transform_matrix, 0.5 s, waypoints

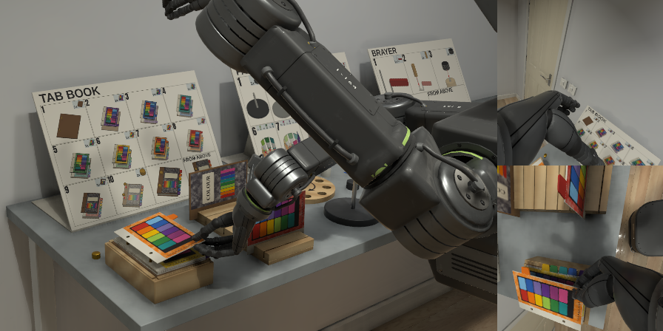R 546 118 87, 75 58 -31, -13 -34 -93, 0, tips 12 37 104, 18 45 105, 5 45 105, -11 40 102, -23 42 92. L 628 49 490, 66 -54 -53, -63 -77 0, 81, tips 13 10 103, 18 -89 104, 3 -90 105, -11 -90 102, -24 -88 86. Base. Camera -226 922 643, 60 -72 -35, -76 -65 4
right matrix: 0.647 -0.126 0.752 0.546 -0.741 -0.337 0.581 0.118 0.180 -0.933 -0.312 0.087; gripper: 0.000; thumb: 0.012 0.037 0.104; index: 0.018 0.045 0.105; middle: 0.005 0.045 0.105; ring: -0.011 0.040 0.102; little: -0.023 0.042 0.092
left matrix: 0.410 -0.634 0.655 0.628 -0.335 -0.773 -0.539 0.049 0.848 0.002 -0.530 0.490; gripper: 0.081; thumb: 0.013 0.010 0.103; index: 0.018 -0.089 0.104; middle: 0.003 -0.090 0.105; ring: -0.011 -0.090 0.102; little: -0.024 -0.088 0.086
base: 0.000 0.000 0.000

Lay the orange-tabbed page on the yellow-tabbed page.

right matrix: 0.649 -0.138 0.748 0.546 -0.734 -0.372 0.569 0.119 0.200 -0.918 -0.342 0.082; thumb: 0.013 0.066 0.087; index: 0.016 0.025 0.094; middle: 0.004 0.035 0.100; ring: -0.010 0.036 0.100
left matrix: 0.409 -0.634 0.656 0.628 -0.335 -0.773 -0.538 0.049 0.848 0.000 -0.529 0.490
